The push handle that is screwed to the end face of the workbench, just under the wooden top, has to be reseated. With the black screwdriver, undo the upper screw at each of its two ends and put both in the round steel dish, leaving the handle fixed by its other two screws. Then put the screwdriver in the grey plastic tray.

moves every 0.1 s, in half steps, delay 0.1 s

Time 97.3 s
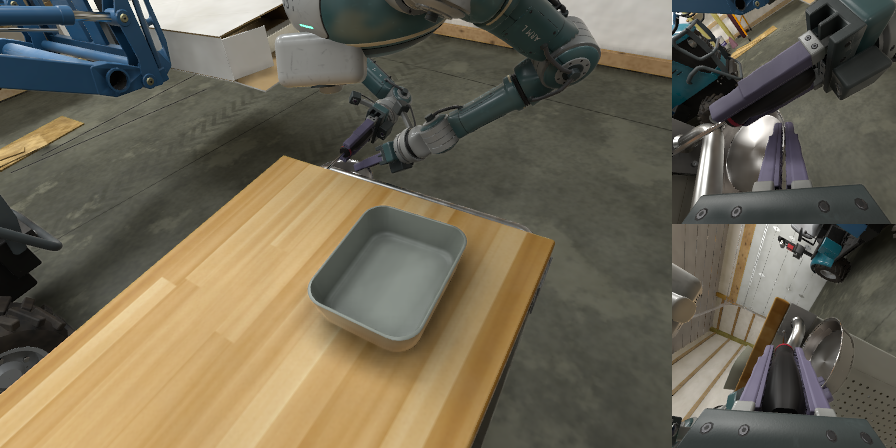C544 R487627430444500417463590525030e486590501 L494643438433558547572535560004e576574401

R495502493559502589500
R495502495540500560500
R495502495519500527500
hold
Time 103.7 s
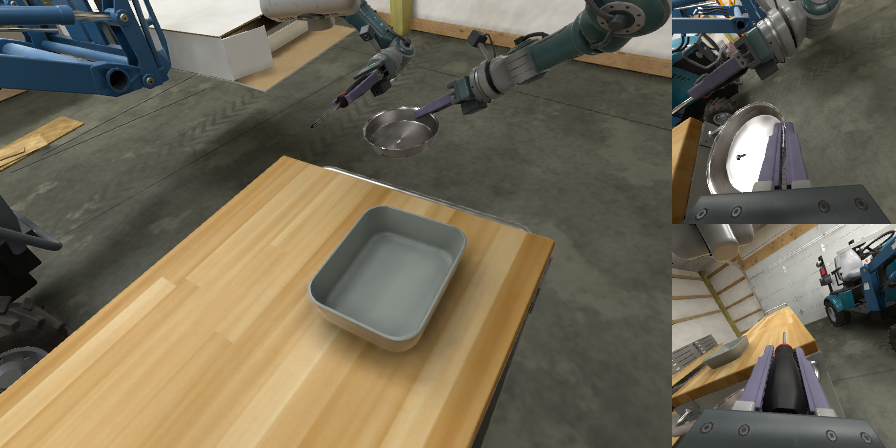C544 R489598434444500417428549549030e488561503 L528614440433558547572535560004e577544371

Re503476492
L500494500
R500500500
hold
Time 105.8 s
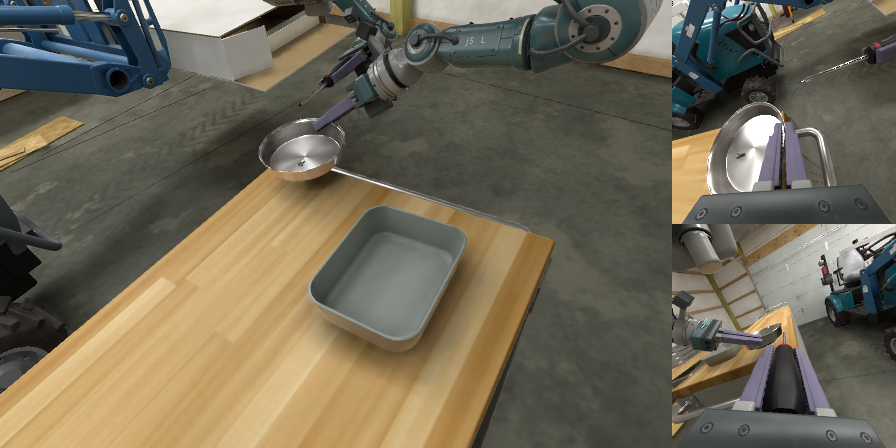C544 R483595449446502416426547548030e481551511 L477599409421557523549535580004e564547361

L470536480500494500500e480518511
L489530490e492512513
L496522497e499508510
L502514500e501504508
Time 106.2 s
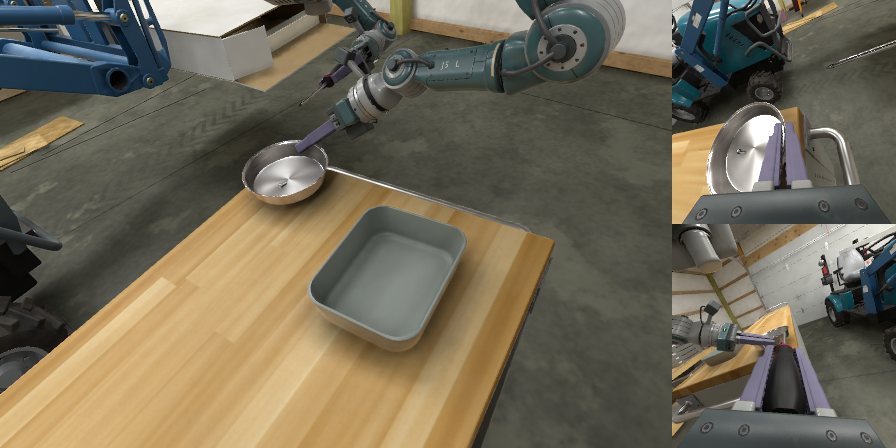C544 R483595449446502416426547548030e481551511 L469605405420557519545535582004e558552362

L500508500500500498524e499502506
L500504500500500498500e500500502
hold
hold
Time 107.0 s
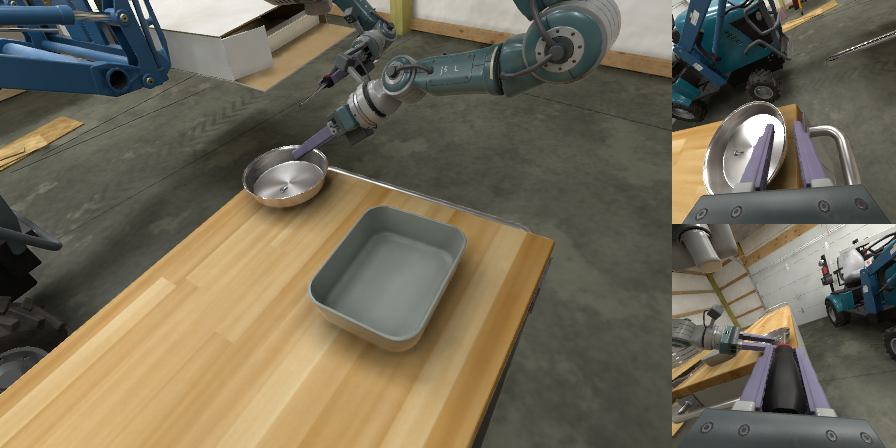C544 R483595449446502416426547548030e481551511 L469607405420558519545535582028e558552363

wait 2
L500494500
L500486500
R498498498 L500472498502500500500
R495498491 L501460494506498499525
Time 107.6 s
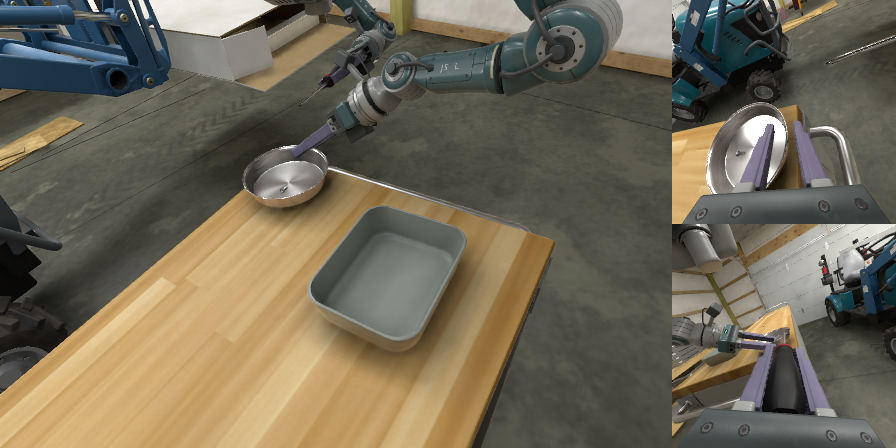C544 R483595449446502416426547548030e481551511 L469606405420558519545535582028e558552362

R489494474501502504500 L502450486519496496500
R480488453501502506500 L505446474533494492500
R471482428503504510500 L508450457556490487500
R462478410504504513500 L510454443573486481500
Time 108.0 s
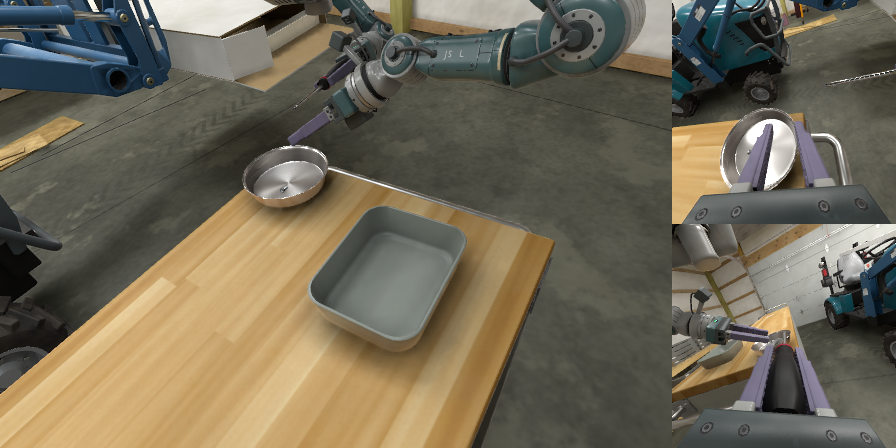C544 R480594443446501416425544549030e480551511 L470596401422557526543520588035e559547355

R459476400504504515500 L511458433586482479500
R457476399504504515500 L509460431590480478500
R457476397504504515500 L508460424592480478500
R456474393506504515500 L507456418596478476500
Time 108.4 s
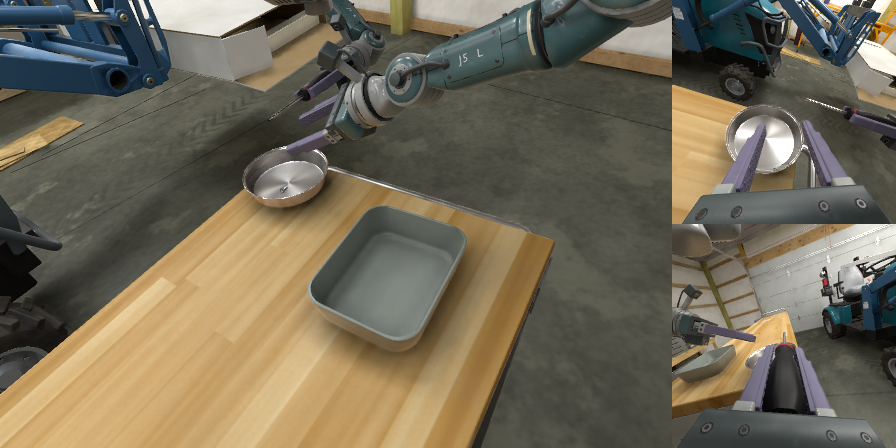C544 R472589424443498418423535553030e478555507 L472588388426548547531463587053e557530340

R454474389506504515500 L509454416598478477500
R454474389504504515500 L511452421600480477500
R456474391504504515500 L510456429589482480500
R456474391504504515500 L506462438577486482500
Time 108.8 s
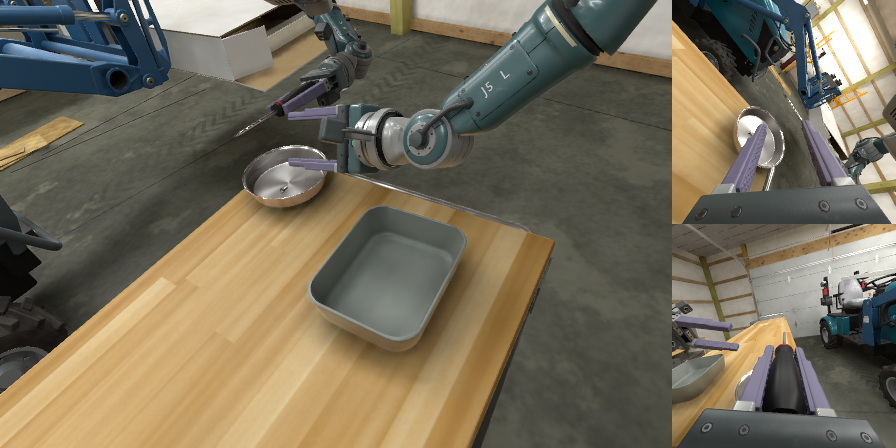C544 R462584402441495420421525556030e478560497 L474580372424525560510413548053e554521335

R454474391506504515500 L504474454556490487500
R454476391506504515500 L502482470535492493500
R459478400506504513500 L500490486519496496500
R466480411505504511500
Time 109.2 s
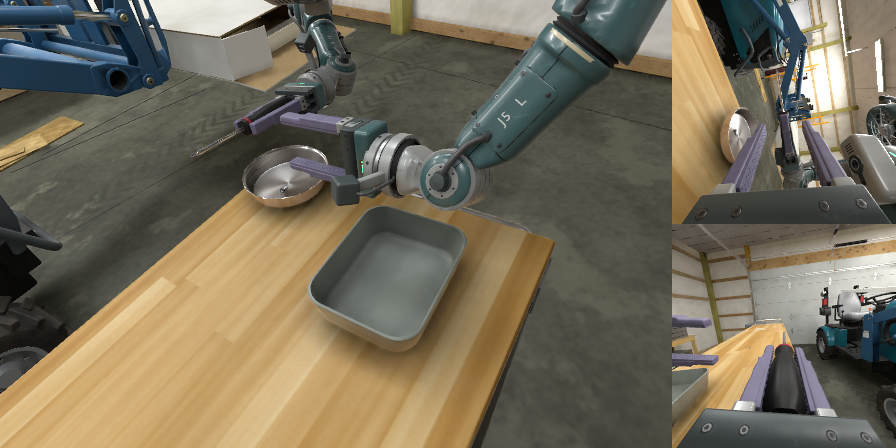C544 R453579381439491421421515560030e478565481 L474575364421510561499401516053e552523335

R474486434503502508500
R481492457
R491498479502500502500
hold
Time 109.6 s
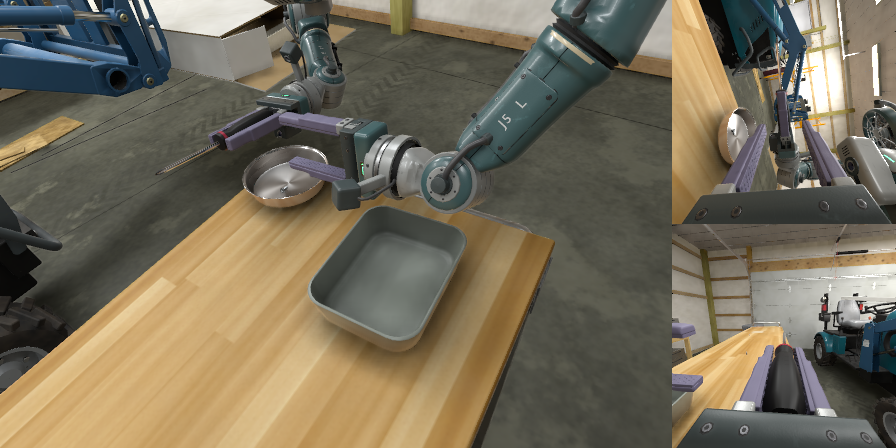C544 R448576369438489422421511561030e477566469 L474574363421509561499401514053e552523335

hold
hold
L493502505
L484502512
L469504524
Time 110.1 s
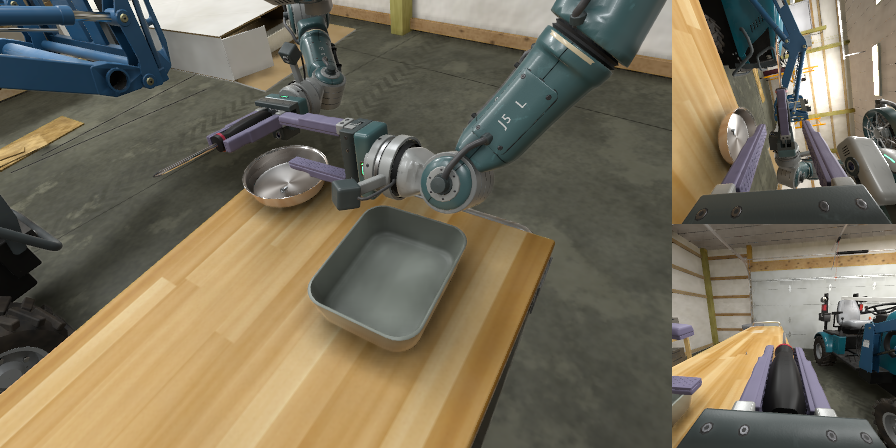C544 R448576369438489422421510561030e477565468 L474575363421510561499401514053e552524335

L458504531
L451506538
L449506538
L446506541
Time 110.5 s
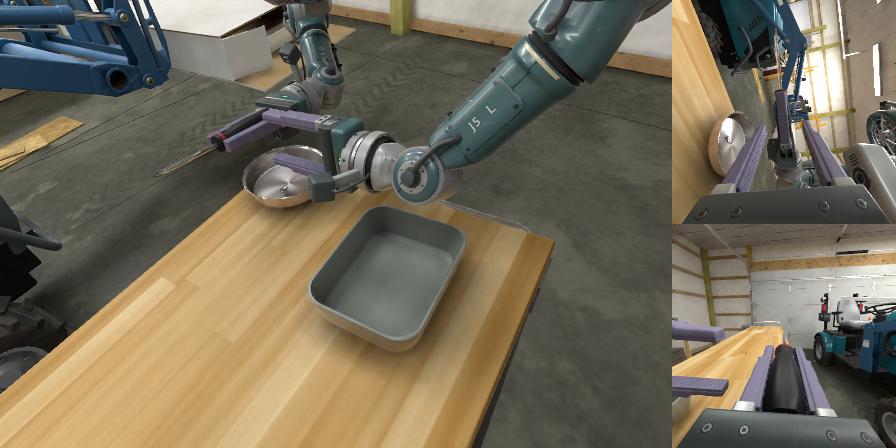C544 R448576369438489422421510561030e477565468 L467576369422509561499401514053e549527335

L444506541
L449506538
L455506532
L469504522
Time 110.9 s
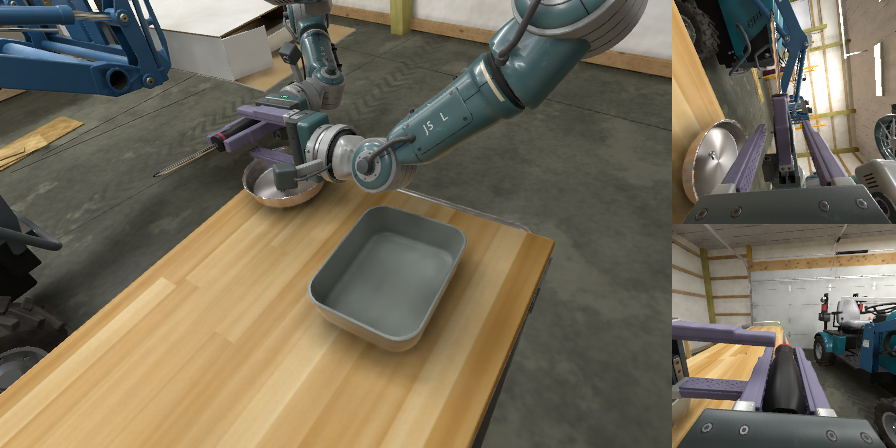C544 R448576369438489422421510561030e477565468 L456577377422509561499401514053e544533336

L480502513
L491500507
hold
L500500500
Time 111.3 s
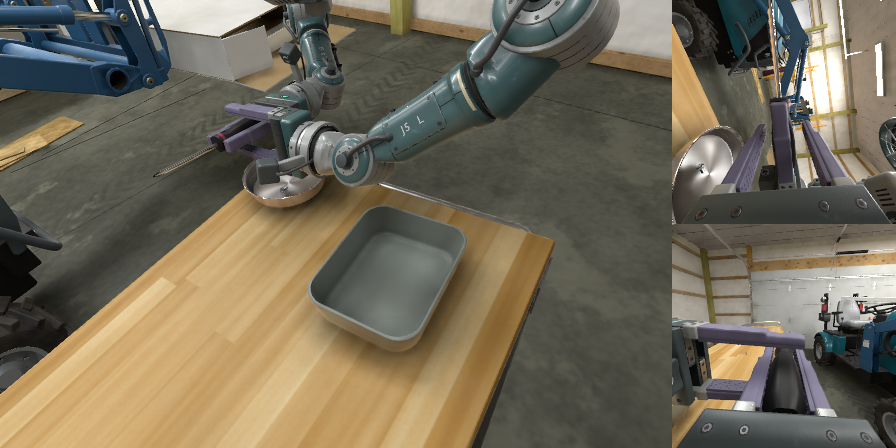C544 R448576369438489422421510561030e477565468 L451577381422509561499401514053e541536337

L500500498500498500460
L500500498500498500460
L502500500500500500460
L502500500500500500460
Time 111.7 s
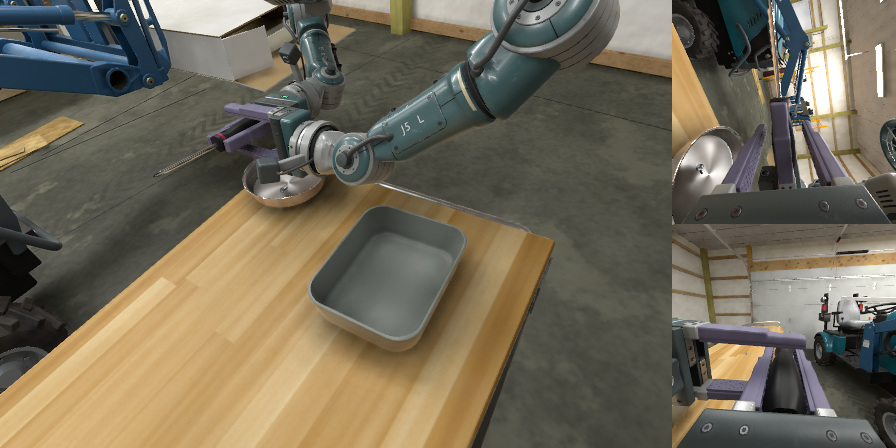C544 R448576369438489422421510561030e477565468 L451577381421509561499401514048e541536337

L500502500500500500461
L500498502500500500500
hold
L500498500
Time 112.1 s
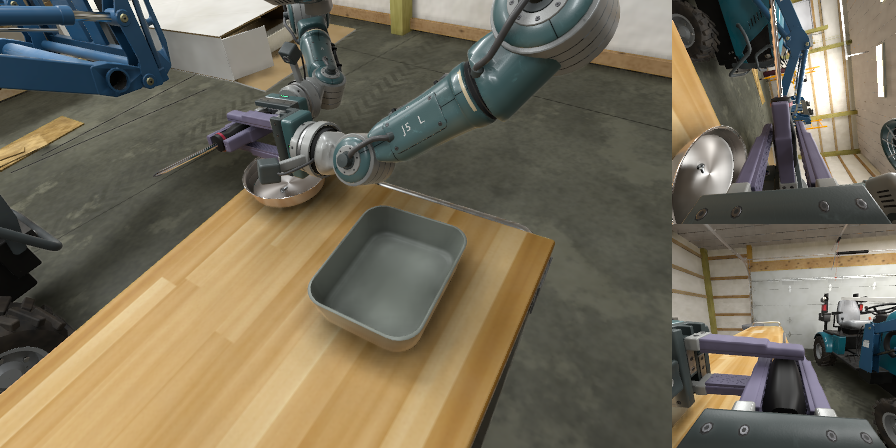C544 R448576369438489422421510561030e477565468 L451578381421510561499401515033e541536337

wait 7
L500498500
hold
hold
R500502500500500500522
hold
hold
R500500500 L500498500
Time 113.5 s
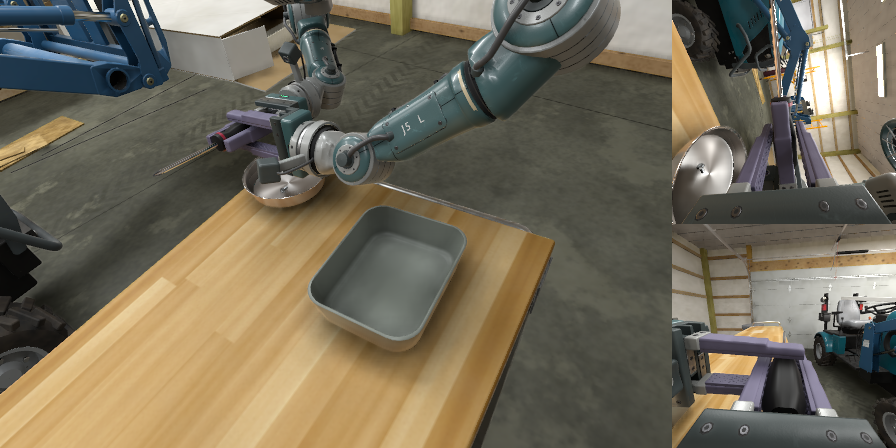C544 R448576369438490422421510561036e477565468 L451577381421510561499401514033e541536337

hold
hold
R507502509
R519504527
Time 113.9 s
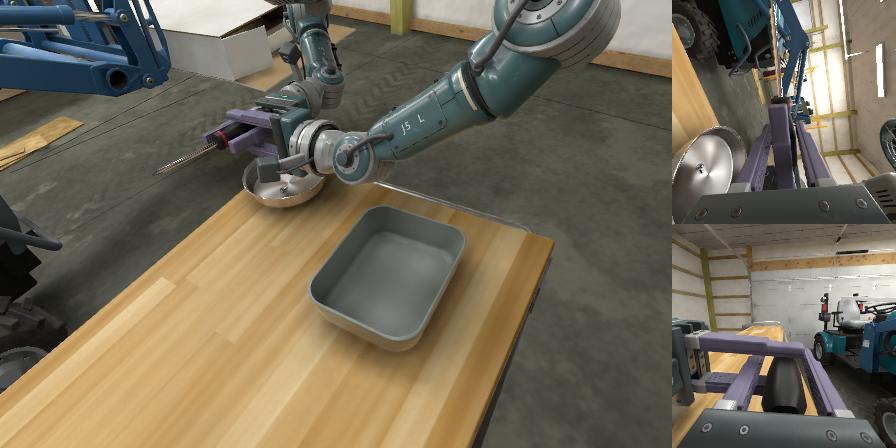C544 R448576369438489422421510561052e477565468 L451577381421510561499401515033e541536337

R540508550
R557510572
R565512585
R569512590
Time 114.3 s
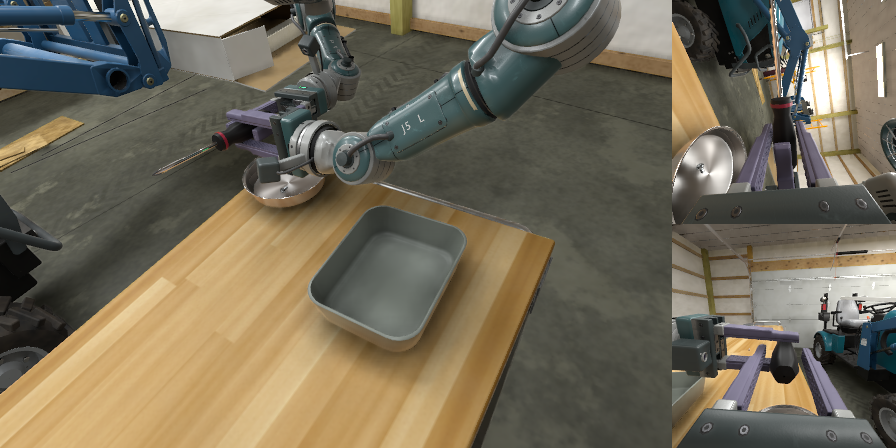C544 R456578379438490422421510561052e480565475 L451577381421510561499401515033e541536337

R557512574 L500500500489502509500
R536512547 L500500500467504524500
R515512520 L500500500444506541500
R505514505 L500498500426510555500
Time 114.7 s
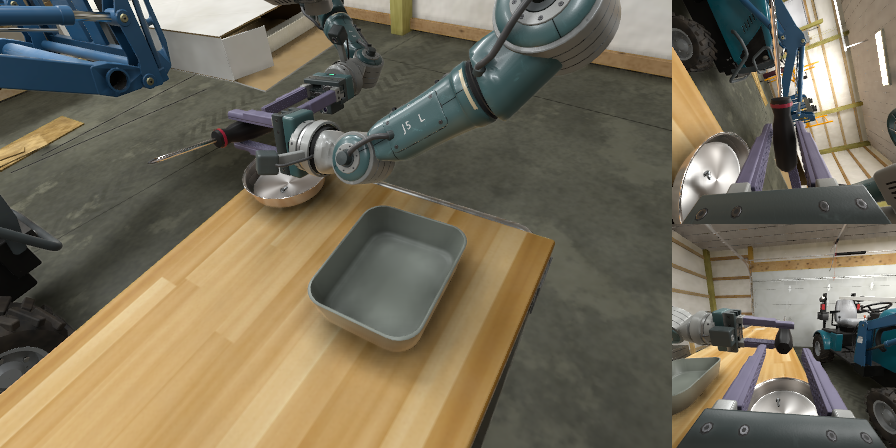C544 R466580392438489422421510561052e484564485 L451577381421510561509404528033e541536337

R502514498 L500500500415512563500
R498514498 L500500500410512567500
R498514498 L500500500412510567500
R500514498 L500500500410510569500
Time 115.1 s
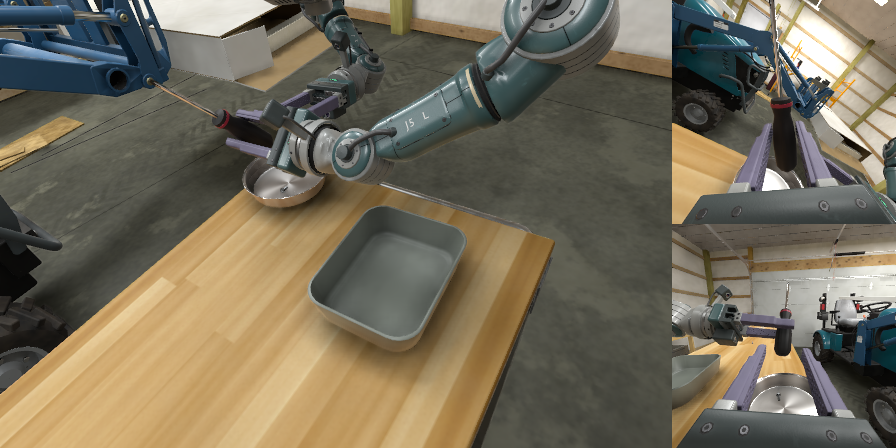C544 R466583392438489422421510561052e484564484 L452577381421510561547445570033e543538339

R495512489 L500500500419510562500e507510509
R485508478 L500500500437508548500
R469502462 L500498500460506531500
R457494444
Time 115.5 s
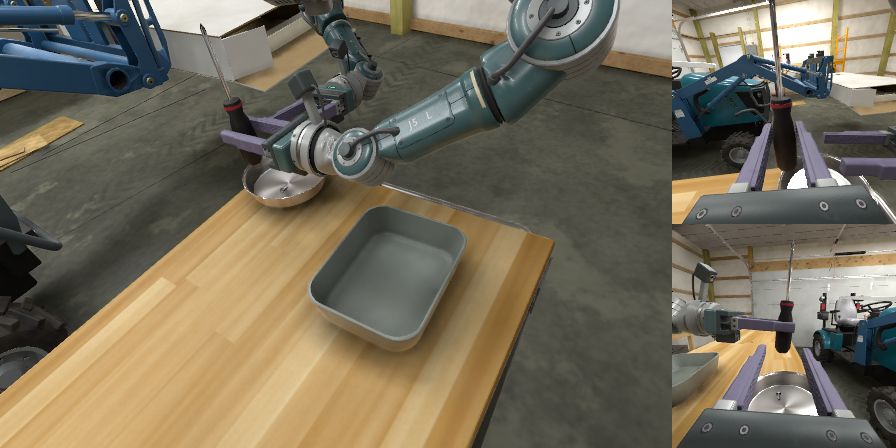C544 R465585389438489422421510561052e483565482 L451577381421510561561505579033e545541341

R450492437
R450490435 L500500500500500500500
R460494448
R471494462 L500500500
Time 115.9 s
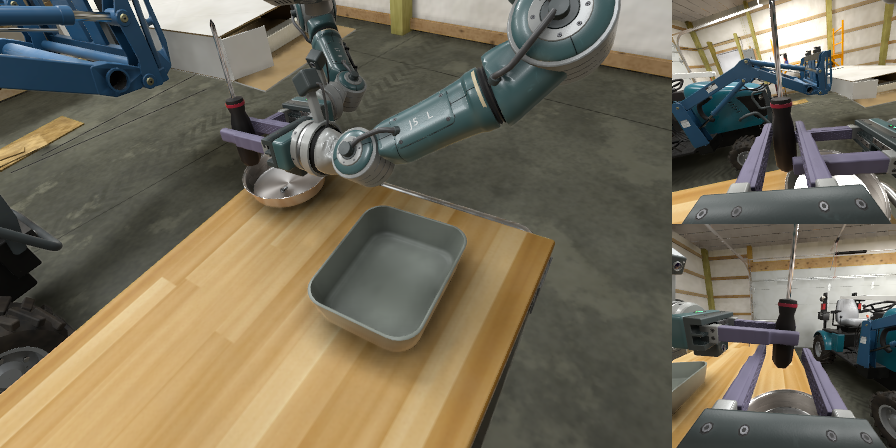C544 R455583377438489422421510561052e480566473 L452577381421510561562511578033e545541342

R485498480
hold
hold
R500500500
R500500500500500500460
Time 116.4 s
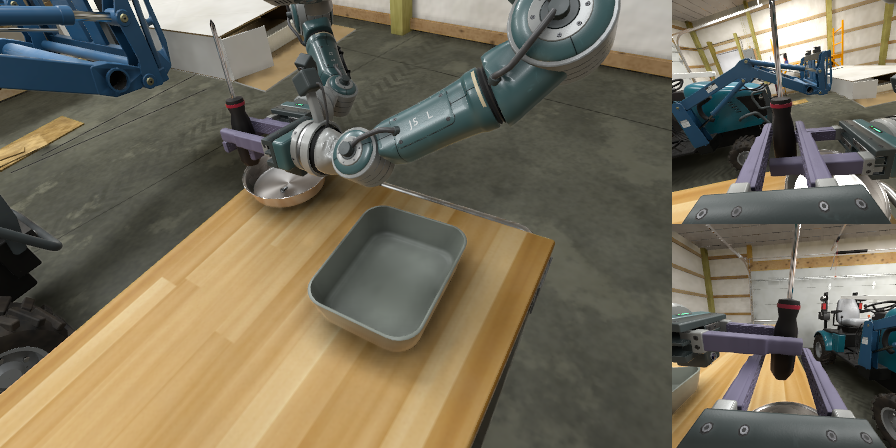C544 R452583374438489422421510561052e478566469 L452577381421510561562511578033e545541342

R500500500500500500460
R500500500500500500460
hold
R500500500500500500460
R500500500500500500461
hold
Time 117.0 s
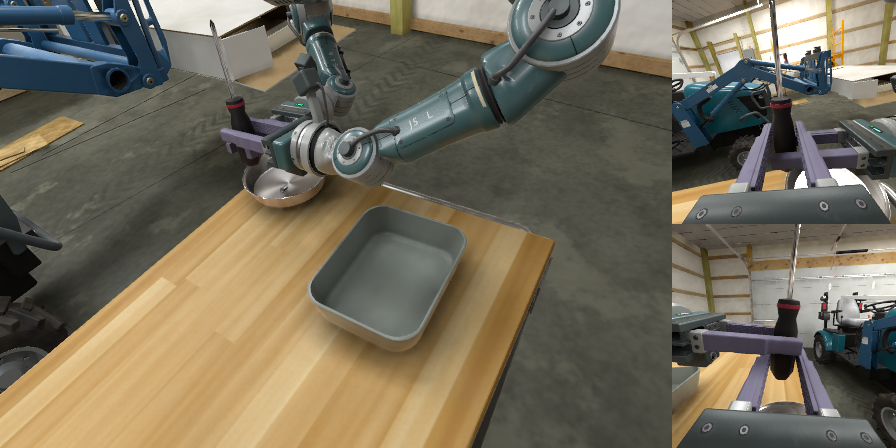C544 R452583373438489422421510561030e478566469 L452577381421510561562511578033e545541342

hold
hold
hold
L500500498500500500519
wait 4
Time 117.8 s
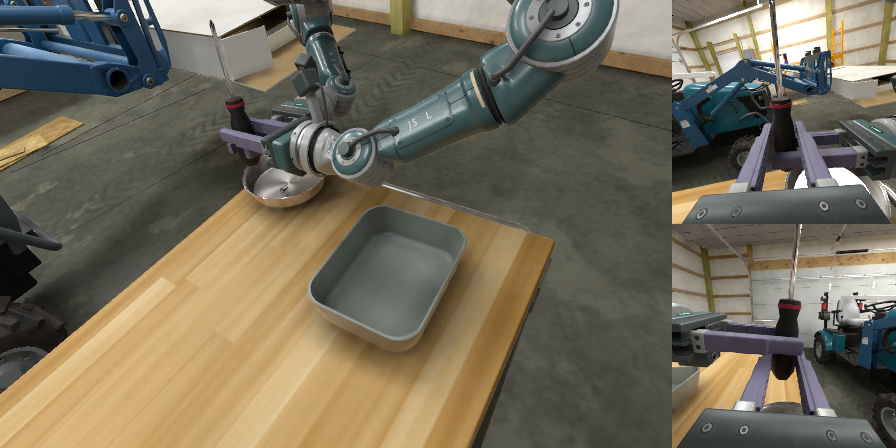C544 R452583374438489422421510561030e478566469 L451577381421510561562511578037e545541342

hold
hold
hold
L509498495
L524496483
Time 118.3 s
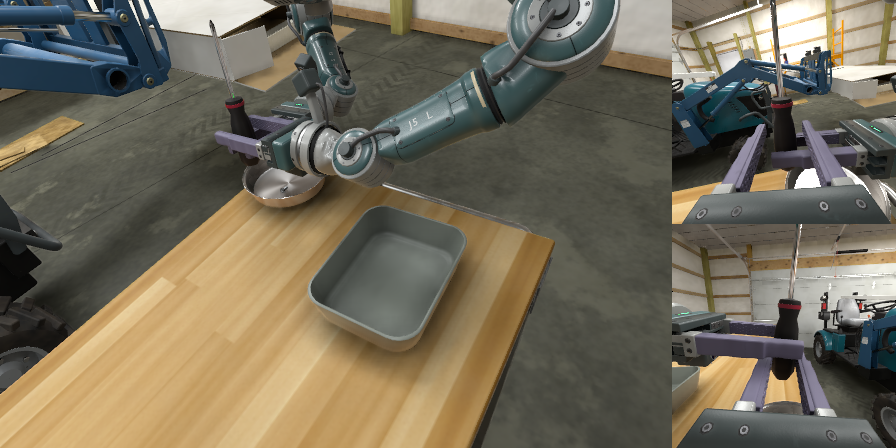C544 R452583374438489422421510561030e478566469 L452577380421510561562511578052e545541342

L545494468
R500500500498500498500 L561494454
R500500500488498484500 L558498455
R500500500471494462500 L538504469
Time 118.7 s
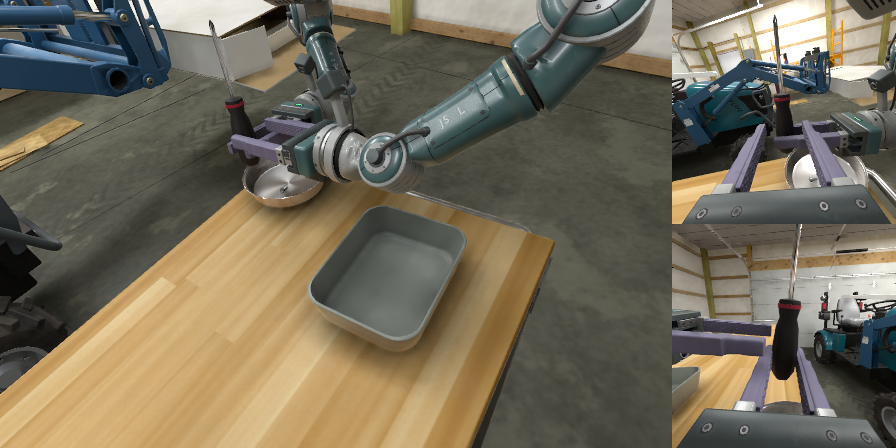C544 R452583374438489422421512561030e478566469 L461576373421510561562511578052e550537340

R500500500454492439500 L516510486
R500500500443490426500 L505512495
R500498500436490417500 L503514496
R498500500435488415500 L502514498
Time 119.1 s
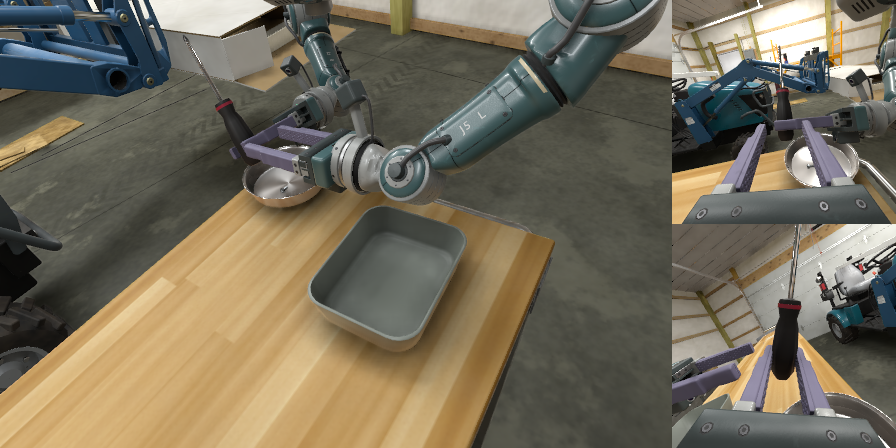C544 R452583374438490422433559545030e477566469 L464578370421510561562511578052e553535340

R500500500433488414500 L502514498
R500500500433488414500 L503514496
R500500500442490424500 L494514501
R500500500456492440500 L480512511
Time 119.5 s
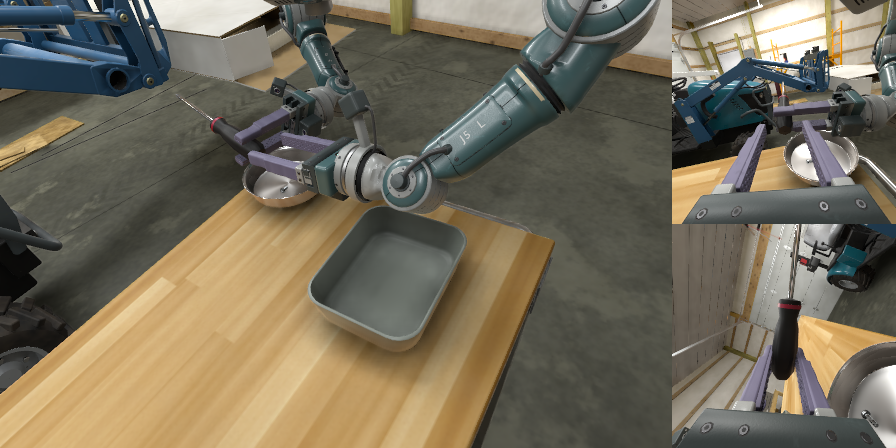C544 R452583374438489422479598503030e475566468 L465581370421510561562511578052e552537341

R500500500471496462500 L464510527
R500500500486498482500 L448508540
L435508548
L431508549
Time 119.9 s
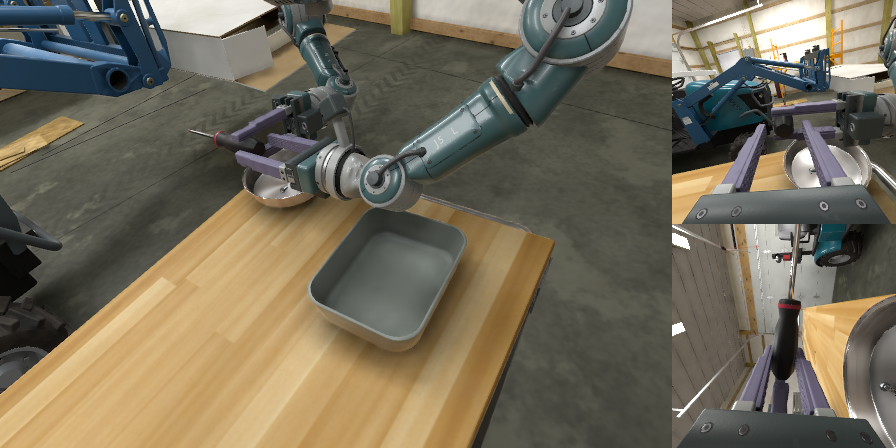C544 R452583374438489422502599485030e474566468 L457583376421510561562511578052e548541343

L433508548
L439508546
L451506538
L466504526
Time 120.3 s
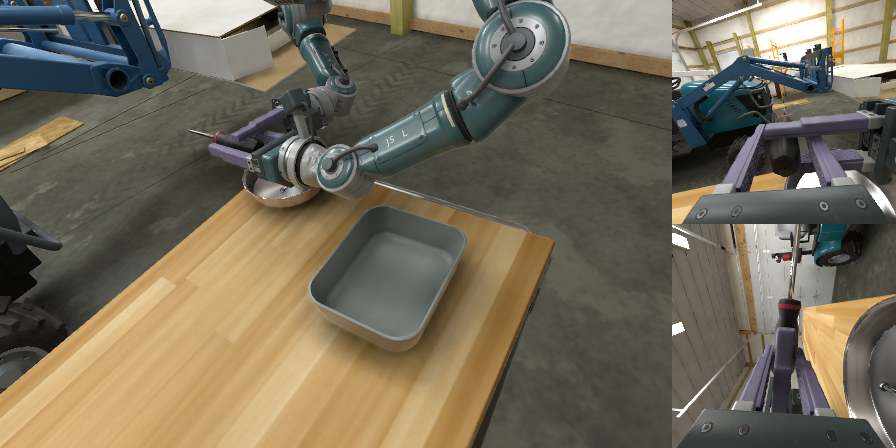C544 R452583374438490422501599485030e474566468 L444584385421509561562511578052e539548346

L482502514
hold
hold
hold
